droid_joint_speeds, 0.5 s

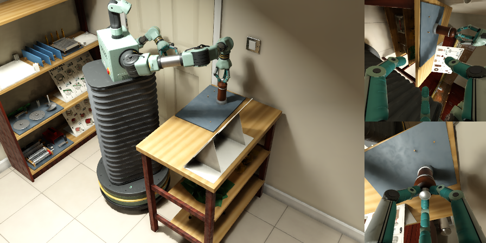R joints 106 36 -114 78 -102 94 -149, 581 -262 1001, 0 0 -100, 94 -35 0, 22, tips 0 -20 146, 16 9 146, -16 9 147. L joints 27 41 -22 136 -123 86 4, 381 74 1011, 19 -83 -53, 76 -22 61, 90, tips 0 53 147, 46 -26 147, -46 -26 147. Torso joints 388. Base. Camera -384 -1853 2183, 31 71 -63, 91 -41 -2

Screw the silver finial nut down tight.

[-0.05, 0.02, 0.09, 0.02, -0.09, 0.06, 1.55, 0.97, 0.000, 0.020, -0.009, -0.026, -0.015, -0.016, 0.027, -0.015, -0.015, -0.03, -0.34, -0.29, -0.26, -0.49, 0.01, 0.43, 0.37, 0.000, 0.000, 0.000, 0.000, 0.000, 0.000, 0.000, 0.000, 0.000, 0.000, 0.000, 0.000, 0.000]
